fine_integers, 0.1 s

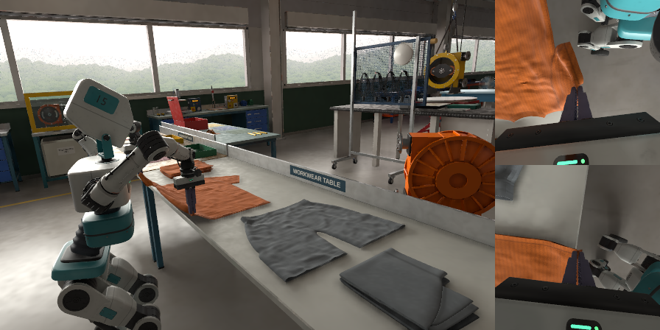R 400 -104 870, -1 0 -100, -97 -24 0, 5. L 181 365 958, -1 0 -100, -97 -24 1, 4. Base. Camera 261 -1451 1417, 28 92 -25, 95 -31 -5
39966,-10416,87029,24719,-19345,-70,499,18125,36531,95831,24767,-19303,-108,355,0,0,0

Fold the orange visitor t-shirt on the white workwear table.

40019,-10413,87014,24714,-19335,-76,670,18248,36529,95878,24766,-19305,-106,0,-22,0,0
